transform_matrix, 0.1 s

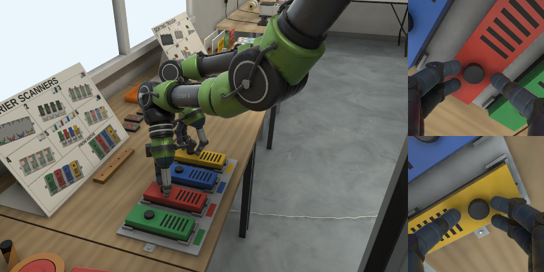R 491 -137 60, 3 0 -100, 91 -42 3, 33, tips 0 -26 146, 12 24 146, -12 24 146. L 492 57 60, 3 -2 -100, -54 84 -3, 32, tips 0 25 145, 12 -24 147, -12 -24 147. Base. Camera 173 670 623, 28 -81 -52, -95 -32 0
right matrix: 0.419 0.907 0.031 0.491 0.908 -0.420 -0.004 -0.137 0.010 0.030 -1.000 0.060; gripper: 0.033; thumb: 0.000 -0.026 0.146; index: 0.012 0.024 0.146; middle: -0.012 0.024 0.146
left matrix: -0.843 -0.537 0.027 0.492 -0.538 0.843 -0.017 0.057 -0.014 -0.029 -0.999 0.060; gripper: 0.032; thumb: 0.000 0.025 0.145; index: 0.012 -0.024 0.147; middle: -0.012 -0.024 0.147
base: 0.000 0.000 0.000

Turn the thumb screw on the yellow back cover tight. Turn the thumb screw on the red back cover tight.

right matrix: -0.151 0.988 0.022 0.491 0.989 0.151 0.007 -0.139 0.003 0.023 -1.000 0.060; gripper: 0.034; thumb: 0.000 -0.026 0.145; index: 0.012 0.025 0.146; middle: -0.012 0.025 0.146
left matrix: -0.406 -0.913 0.027 0.491 -0.914 0.406 -0.006 0.055 -0.005 -0.027 -1.000 0.060; gripper: 0.033; index: 0.012 -0.025 0.147; middle: -0.012 -0.024 0.146
